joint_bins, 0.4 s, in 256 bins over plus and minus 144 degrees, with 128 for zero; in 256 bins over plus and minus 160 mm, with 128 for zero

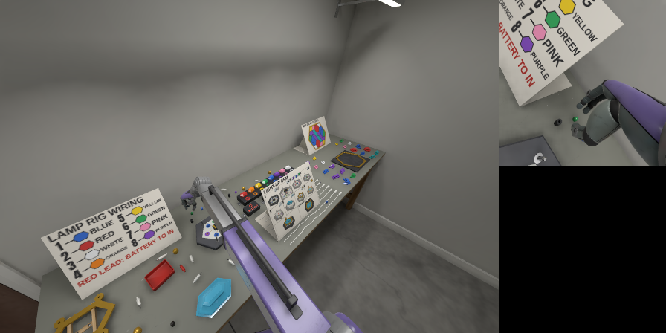R joints -21 88 190 23 -58 -40, 727 344 984, 0 0 -100, 58 81 0, 27, tips 15 26 122, 24 69 123, 6 68 123, -9 32 78, -18 32 70. Torso joints 706. Base. Camera 42 154 1703, 80 -17 -57, -21 -98 0

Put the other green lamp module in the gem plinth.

128 127 132 127 129 130 75 128 128 128 128 128 128 128 128 128 128 128 128 128 128 128 128 128 128 128
